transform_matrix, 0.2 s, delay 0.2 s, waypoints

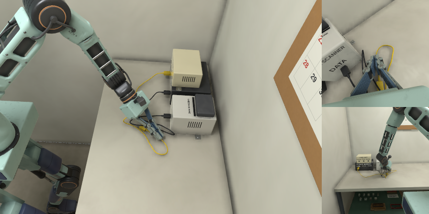R 562 123 888, 62 -39 -68, -52 -85 1, 2. Base. Camera 515 -447 1720, 5 65 -76, 100 0 7
matrix: 0.582 -0.524 0.621 0.562 -0.353 -0.851 -0.388 0.123 0.732 0.006 -0.681 0.888; gripper: 0.002
base: 0.000 0.000 0.000

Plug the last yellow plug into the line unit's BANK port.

matrix: 0.519 -0.643 0.562 0.592 -0.431 -0.765 -0.478 0.088 0.738 0.006 -0.675 0.888; gripper: 0.000
